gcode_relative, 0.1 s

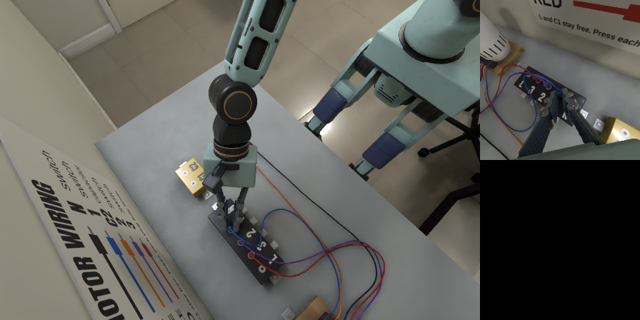R 661 0 67, 40 40 -82, 71 -71 0, 11. Camera 691 83 620, -24 -31 -92, -76 65 -2

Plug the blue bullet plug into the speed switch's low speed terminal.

G91 G1 X0.0 Y0.0 Z0.0 A0.0 B0.0 C0.0 S27.5
